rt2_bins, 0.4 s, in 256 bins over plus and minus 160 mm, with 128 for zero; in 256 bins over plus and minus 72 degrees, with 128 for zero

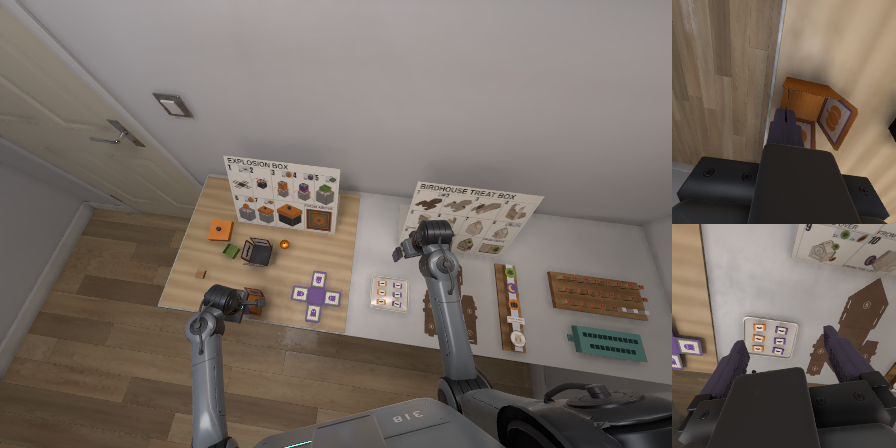R 359 -293 202, 0 0 -100, 0 -100 0, 94. L 305 294 87, -10 4 -99, 93 -34 -11, 1. Base. Camera 215 -11 989, 35 -7 -93, -20 -98 0

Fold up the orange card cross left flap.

0 128 128 128 128 128 128 0 116 132 128 124 116 128 255 128 128 128
